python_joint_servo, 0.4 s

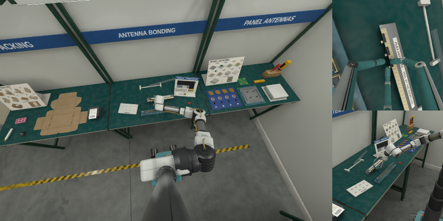R joints 54 22 -83 88 33 -64 117, 681 4 34, 46 13 -88, 66 -71 24, 16, tips 0 -14 199, 13 8 200, -12 7 199. Torso joints 457. Base. Camera 39 -15 1160, 41 -6 -91, -16 -99 0
arm.servo_j([0.947, 0.392, -1.454, 1.536, 0.571, -1.122, 2.045])
arm.gripper.move(0.016)
arm.move_thumb(0.000, -0.014, 0.199)
arm.move_index(0.013, 0.008, 0.200)
arm.move_middle(-0.012, 0.007, 0.199)
torso.move(0.457)
base.move(0.000, 0.000, 0.000)

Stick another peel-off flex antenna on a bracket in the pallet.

arm.servo_j([0.910, 0.424, -1.458, 1.574, 0.458, -1.073, 2.101])
arm.gripper.move(0.014)
arm.move_index(0.011, 0.005, 0.199)
